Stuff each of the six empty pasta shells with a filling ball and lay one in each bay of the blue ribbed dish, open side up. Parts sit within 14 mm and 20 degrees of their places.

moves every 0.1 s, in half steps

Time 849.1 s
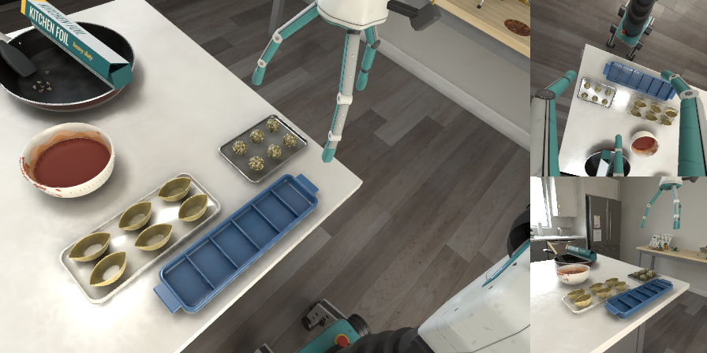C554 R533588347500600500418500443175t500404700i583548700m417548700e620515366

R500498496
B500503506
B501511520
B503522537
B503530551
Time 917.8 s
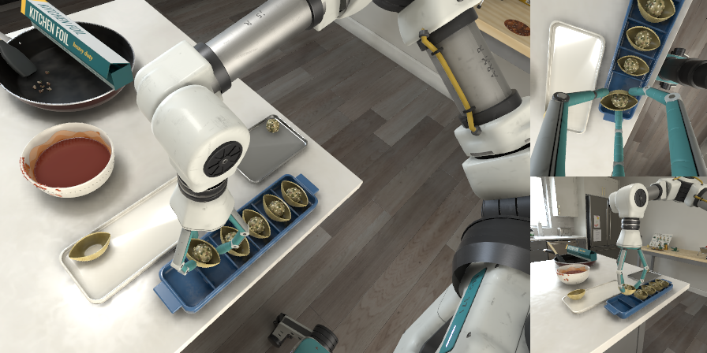C554 R495643311499600499551500414045t500472699i525514699m475514700e556546372

R529510501502540498500
R516506499502526500500
hold
R504500497500504500500
hold
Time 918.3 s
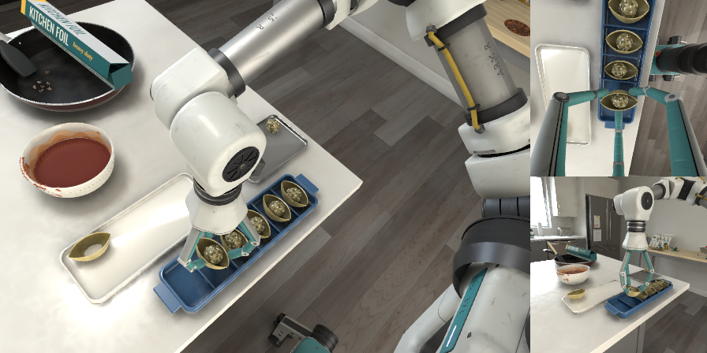C554 R499644311500600500534500406045t500472699i525514699m475514700e558544372

hold
R502518498500514500500
R502536500500524500500
R504544499500524500500
R502540498
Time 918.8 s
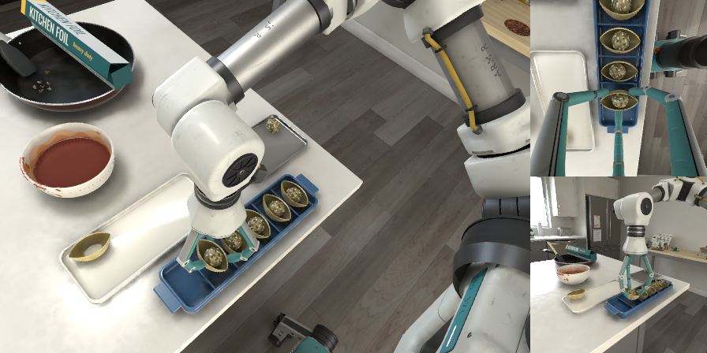C554 R499649311500600500525500403045t500472699i525514699m475514700e557545372

R502530498
R501520496
R499510496
hold
hold
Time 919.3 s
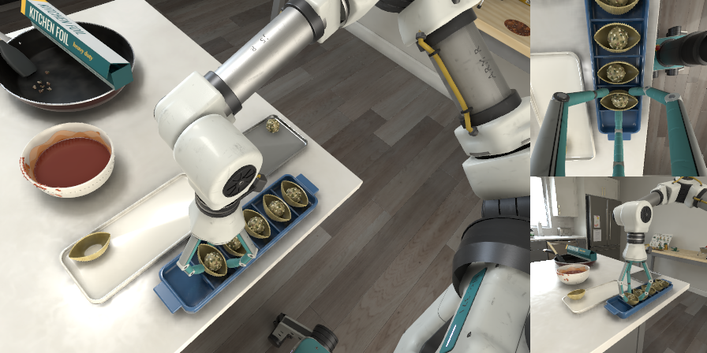C554 R499653311500600500523500403045t500472699i525514699m475514700e555547372

R502500498
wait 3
Rt500504499i494499499m507497499
Rt500501500i498499500m502499500
R500496498t500499500i501500500m499500500
R499494496t500498500i501500500m499500500
R499490496t500498500i502501500m499501500
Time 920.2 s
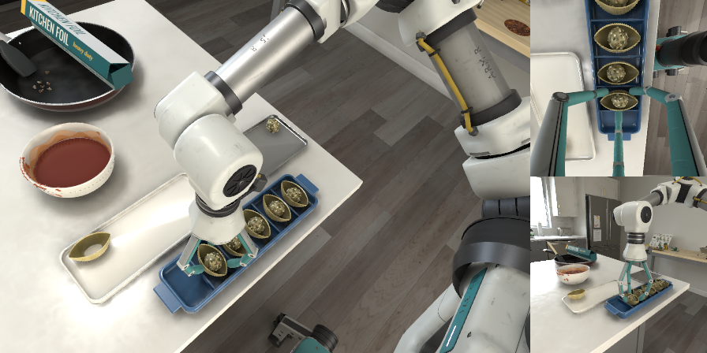C554 R500653311500600500523500403048t500470699i527515700m474515700e555547372

R499482496t500497500i502501500m498501500e508488498
R502468498t500497500i503502500m497502500
R502456500t500497500
R504460511502498500500m498501499
R512470528
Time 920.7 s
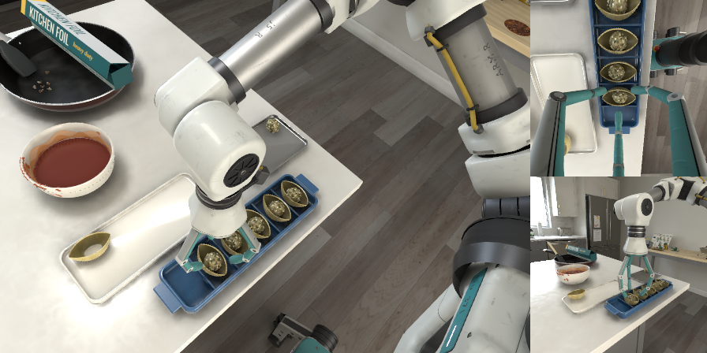C554 R500648312500600500523500403055t500466699i530517700m471517700e558543372

R519482555500498500500
R527490578
R536494601500498500500
R540496612
R542498620
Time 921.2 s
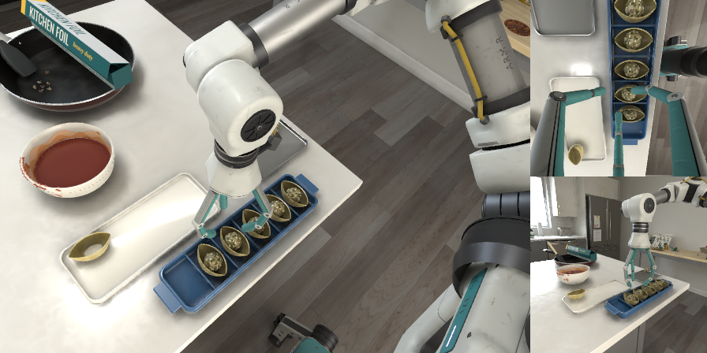C554 R505645328500600500524500403056t500466699i530517700m470517699e571545382

R542498624
R544498624502498500500e600526552
R544498624e601526546
R544498624e597526538
R542500624502498500500
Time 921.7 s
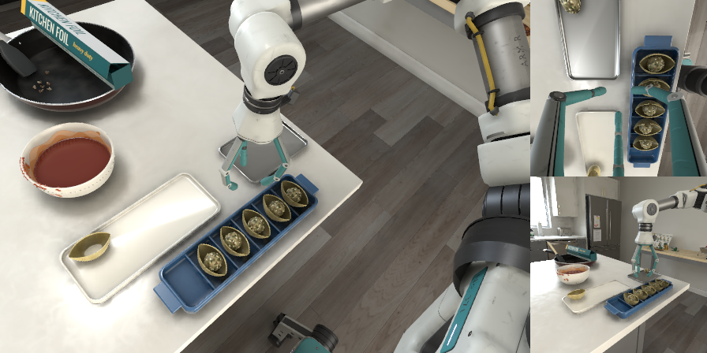C554 R514645354499600500525500403056t500466699i530517700m470517699e592551393

R542498624
R544498624
R544500624502498500500
R544502622e576554524
R541508614
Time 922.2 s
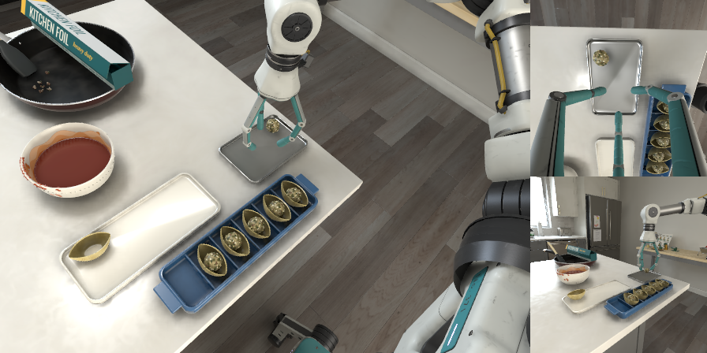C554 R523646381499600500527500404056t500466699i530517700m470517699e609558398

R536514603
R528514580502498500500
R521514557
R512508532
R505504513
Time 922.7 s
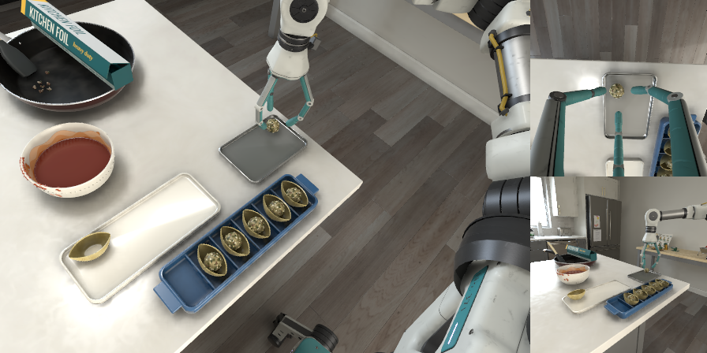C554 R528649397500600500528500404056t500466699i530517700m470517699e617565400

hold
R500498498
R499498496500500500500
hold
R499504496t500505500i495497500m505498500
R497520496t500511500i490495500m509495500
R497528496t500511500i489494500m510494500
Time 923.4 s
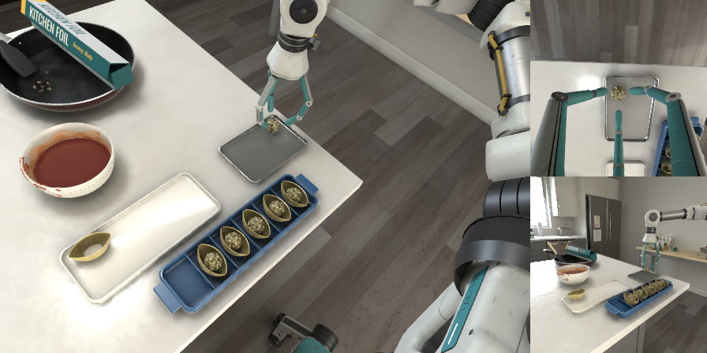C554 R528650398500600500528500404045t500471699i525514700m474515699e617566401

R499530496t500511500i489494500m510494500
R500520498t500505500i499500500m505497500
R502510498t500504499i494497498m505497499
Rt500505498i492495497m506496498
Rt500506499m506496498
